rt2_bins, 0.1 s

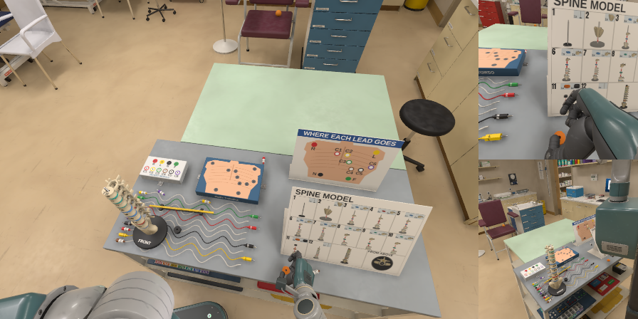R 170 -474 74, 38 34 -86, 69 -72 2, 24, tips 17 20 106, 16 73 108, 6 44 74, -10 40 66, -21 39 60. Base. Camera 20 -324 969, 57 -8 -82, -20 -98 -5

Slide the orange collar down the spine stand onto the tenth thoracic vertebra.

0 123 124 122 128 129 119 192 128 128 128 128 128 128 128 128 128 128 128 128 128 128 128 128 128 128
